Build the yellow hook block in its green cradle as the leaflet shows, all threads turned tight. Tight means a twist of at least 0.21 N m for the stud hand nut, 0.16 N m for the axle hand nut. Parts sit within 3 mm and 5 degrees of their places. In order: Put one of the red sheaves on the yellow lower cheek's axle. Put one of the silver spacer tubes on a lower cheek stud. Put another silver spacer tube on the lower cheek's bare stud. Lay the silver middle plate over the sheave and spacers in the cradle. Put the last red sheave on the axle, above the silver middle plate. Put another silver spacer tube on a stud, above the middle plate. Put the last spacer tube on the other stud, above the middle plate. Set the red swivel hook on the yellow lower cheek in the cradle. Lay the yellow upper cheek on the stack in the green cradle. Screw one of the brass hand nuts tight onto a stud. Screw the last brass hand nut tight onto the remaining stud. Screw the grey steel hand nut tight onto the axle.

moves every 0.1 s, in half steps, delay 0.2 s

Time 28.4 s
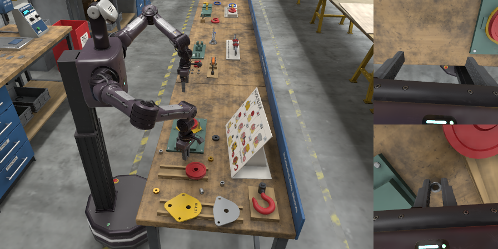C537 R497758528500600500449500414019e458655475 L497727648499600500482500402110e445630695

R526460591
R530466600500502500500
R530476603e556484588
R530482603500502500500e552478599
R531482602502504499500e542486596
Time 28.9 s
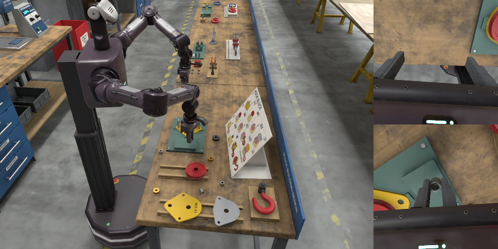C537 R504747551500600500448500415019e472650494 L497727649499600500482500402110e445631695

R529484598e534498595
R526486588
R523486578
R517488562500502500500
R513490548e506494558
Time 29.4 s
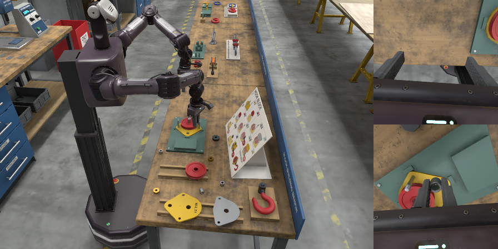C537 R512743578500600500446500416019e480648518 L497727649499600500482500402110e445631695

R508494531e501486542
R505496516e500490530
R501498504e500498517
R500498500e500500507
hold
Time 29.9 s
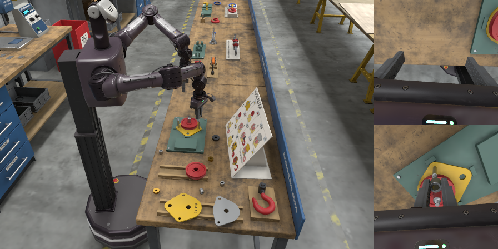C537 R515742588500600500446500416019e481646528 L497727649499600500482500402110e445631695

hold
hold
hold
R496498495
R495498494
hold
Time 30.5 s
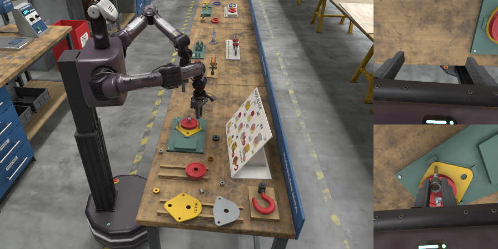C537 R515742588500600500446500416019e481646528 L497727649499600500482500402110e445631695

hold
hold
R499506498
R500516497
R500520497500502497500
R499520498
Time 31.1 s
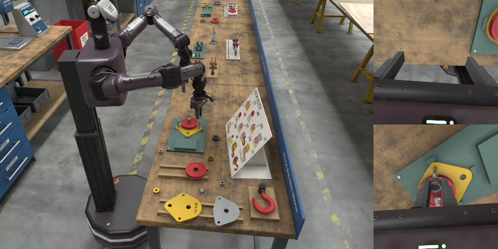C537 R516743588500600500446500416019e481647528 L497727649499600500482500402110e445631695

R496522498500500500500
R498526497
R498536497
R498546497
R496544498
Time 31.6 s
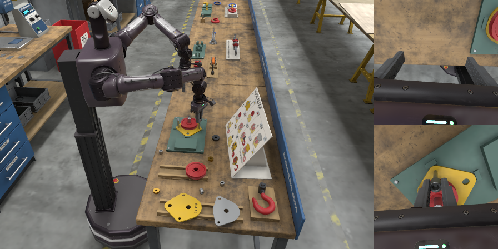C537 R516751588500600500445500416019e481651529 L497727649499600500482500402110e445631695

R499534498
R499522498
R496514498500500500512
R498506497
R498502497
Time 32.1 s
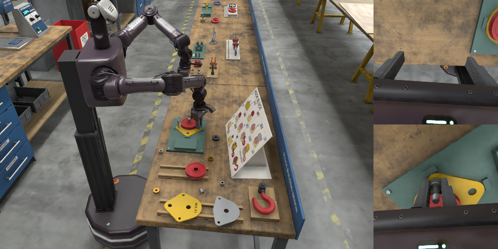C537 R516760588500600500445500416019e482657531 L497727649499600500482500402110e445631695

hold
hold
hold
hold
hold
R497488500
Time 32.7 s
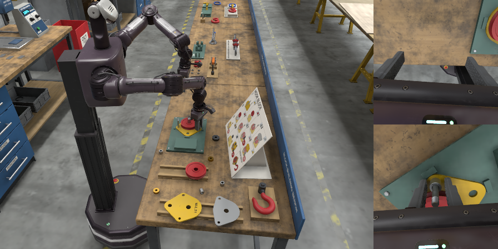C537 R516761588500600500445500416031e482657531 L497727649499600500482500402110e445631695

R499474498
R499454498
R498440497500500500510
R496438495e497464492
R498446491e496466491
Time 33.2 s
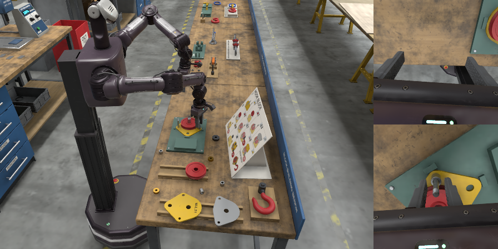C537 R516752588500600500445500416031e481652529 L497727649499600500482500402110e445631695

R500462477e496478485
R504478459500496500500e496484471
R509492438500488500500
R512504419501482502500
R514510405501470502500
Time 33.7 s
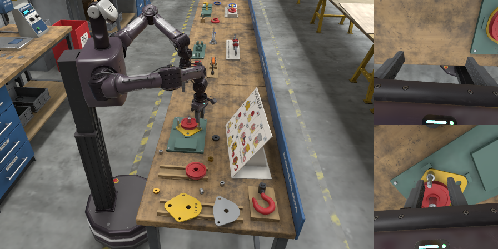C537 R517743580500600500449500414041e480645521 L497727649499600500482500402110e445631695

R514510399500460500500
R515510396500454500500
R515510396500452500500
R516510398502452499500
R516510398500452500500e480516447
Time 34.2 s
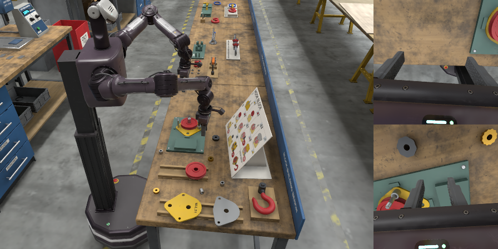C537 R522746553500600500484500401041e476643504 L497727649499600500482500402110e445631695

R516510398500450500500e481522452
R513512398500450500500e482520459
R516510398499452498500e482520463
R516508398499452498500e483522468
R514508399500450500500e485522474
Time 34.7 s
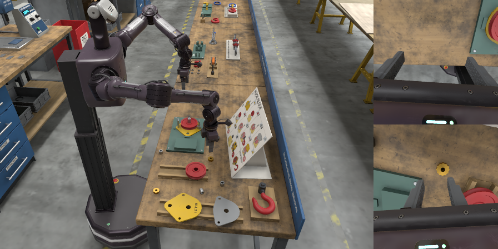C537 R528749524500600500529501404041e469647490 L497727649499600500482500402110e445631695

R514510399500450500500e490518483
R516510401500454500500e494520489
R514508405500458500500e499520496
R511508414499468498500e504516505
R510506427499478498500e505520504
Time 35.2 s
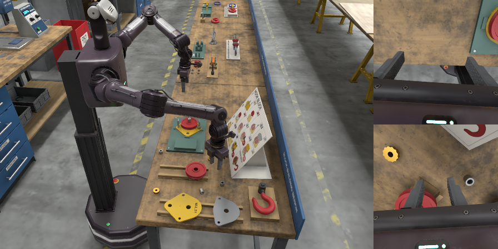C537 R533753494499600501570501428041e466652484 L497727648499600500482500402110e445631695

R508504441499488498500e508522507
R505504454500494500500e513518510
R503502470
R501500484
R498498494
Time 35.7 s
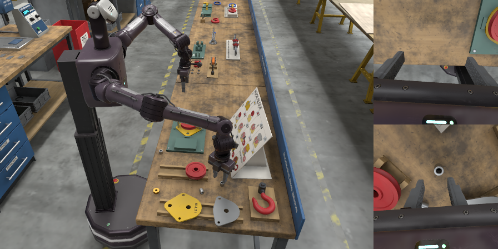C537 R536754481499600501575501434041e466656484 L497727648499600500482500402110e445631695

hold
hold
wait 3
R496496505
R498496507
hold
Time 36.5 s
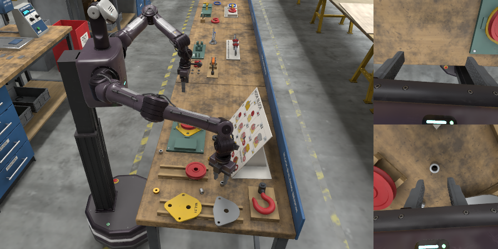C537 R536754480499600501575501434041e466656484 L497727648499600500482500402110e445631695

hold
hold
R499506506
R504516509
R508522514499500498500
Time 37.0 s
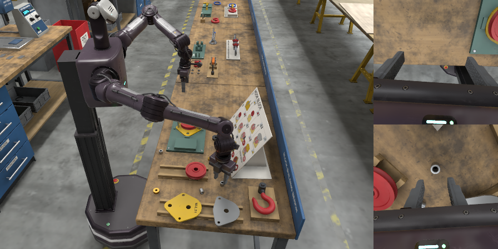C537 R536755481499600501575501434041e467656485 L497727648499600500482500402110e445631695

R512526516
R507530512
R498532504499500498468
R496524501
R496514501500500500500
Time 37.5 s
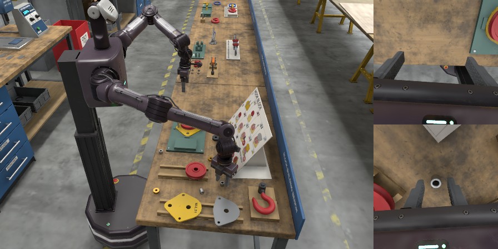C537 R539763484500600500575500434041e470661489 L497727649499600500482500402110e445631695

hold
hold
hold
R496498501
hold
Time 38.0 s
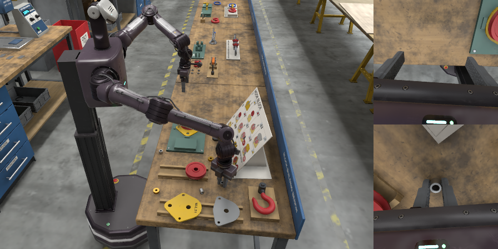C537 R539765484500600500575500434019e470663490 L497727648499600500482500402110e445631695

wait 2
R496488501
R495476504
R492468513
R483468528
R473470550500502500500
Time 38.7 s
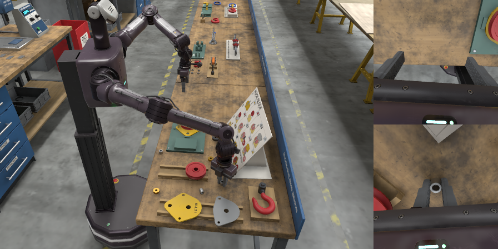C537 R539762485500600500575500434019e469660488 L497727648499600500482500402110e445631695

R463472570500504500500
R456474585500508500500
R454478592500512500500
R454482595501514502500
R454484595501514502500
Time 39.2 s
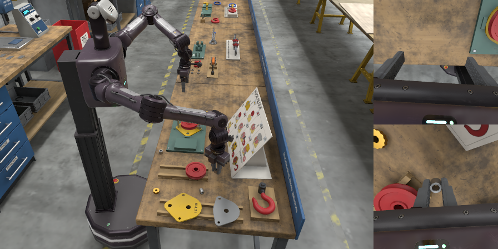C537 R530755502501600500572499431019e464655481 L497727648499600500482500402110e445631695

R454484595500516500500
R451484594500516500500e514498519
R452486596501516502500e520494523
R452486593501516502500e524498532
R454486595500516500500e528482541
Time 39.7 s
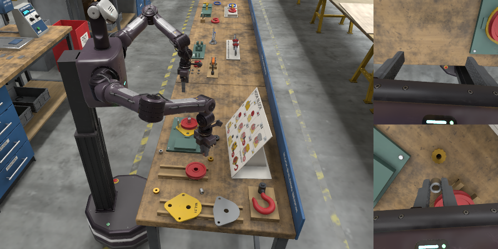C537 R517751528500600499562499421019e466654483 L497727648499600500482500402110e445631695

R452486593500516500500e529482546
R454482595500516500500e531484552
R452486593500516500500e532482559
R454486592500516500500
R452486593501516502500e529490568
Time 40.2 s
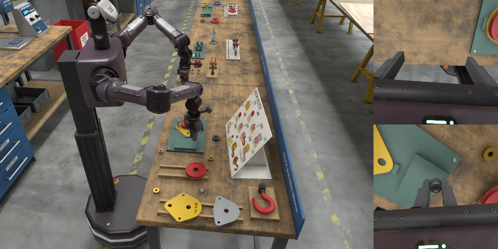C537 R504747554500600499549499413019e473649495 L497727649499600500482500402110e445631695

R454486592501516502500e526482571
R456486588500514500500e522488573
R458488581502510499500e517494570
R463488570502506499500e511482564
R471490554e506484555
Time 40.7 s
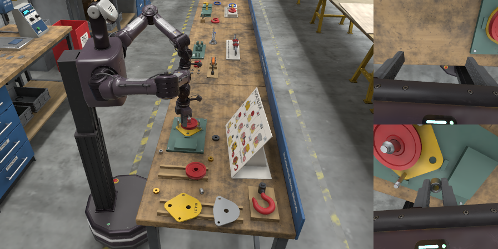C537 R492744579500600499536499407019e479646514 L497727649499600500482500402110e445631695

R478492541500502500500e504492542
R485494526e503502528
R491496514
hold
hold
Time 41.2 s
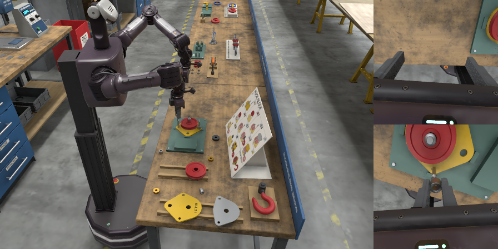C537 R486742591500600499534499406019e480644524 L497727649499600500482500402110e445631695

hold
R497498500
R497500500
R500506497
R501514494503500500500
R499518496
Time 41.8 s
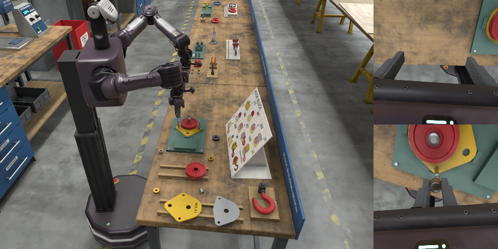C537 R486742592500600499534499406019e480644525 L497727649499600500482500402110e445631695

R498518497
R499522498
R499528498
R498538497
R496546498
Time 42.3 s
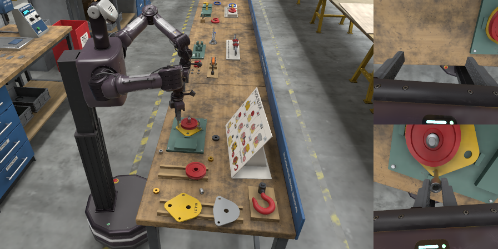C537 R486748592500600500534500406019e481648525 L497727649499600500482500402110e445631695

R499544498
R499534498
R496522498
R496514498500500500511
hold
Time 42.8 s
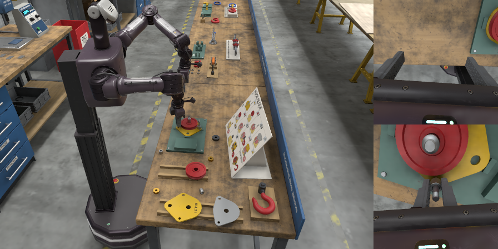C537 R486759592500600500534501406019e481654526 L497727649499600500482500402110e445631695

R499502498
hold
hold
hold
hold
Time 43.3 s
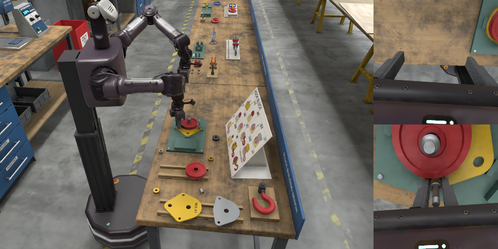C537 R486761592500600500534500406030e481655527 L497727649499600500482500402110e445631695

hold
hold
hold
R498498494
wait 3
R499490498
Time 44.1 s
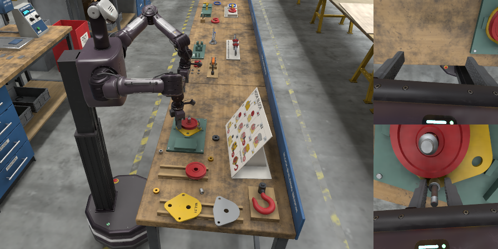C537 R486760591500600500534500406030e481655526 L497727649499600500482500402110e445631695

R499476498
R498458497
R498444497500500500520e496464498
R499444498
R504450495 L498500497500500500460
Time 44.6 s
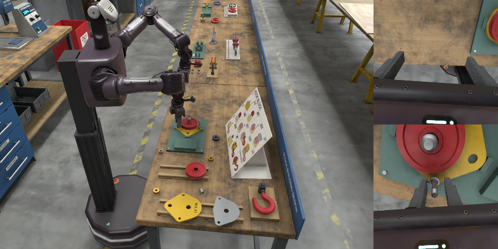C537 R486752591500600500534500406030e481649525 L497727649499600500482500402110e445631695

R519462486500504500500 L503504488500500500460
R536470475500514500500 L509506476500504500460
R558482461500536500500 L520514457500512500460
R575490454501558502500 L530522437500522500460
R583494448501574502500 L540530420499540498471
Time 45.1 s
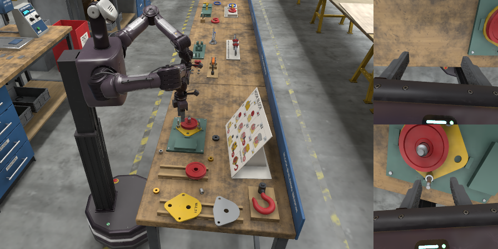C537 R495743586500600500521500402050e480645519 L499729644499600500478499402079e450631691

R585496446501584502500 L546534411499554498500e562508416
R583498448501586502500 L546534408498560497500e558510407
R583498448500584500500e501506502 L545534406498560497500e551514404
R583496450500584500500e502496513 L544534409498560497500
R581494454501580502500 L544532412498558497500e539534406
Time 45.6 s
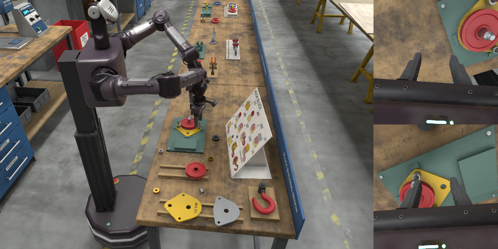C537 R519742572499600502446501416050e479648514 L512739620500600499435499424050e465634669

R570496457501566502500 L540530420498550497500e532544416
R560498463498552501500 L536526428498542497500e522538423
R548498471500532500500 L527520442500528497500e514530429
R534498479500516500500 L518516457500514497500
R521498484499506498500 L512510473499506498500
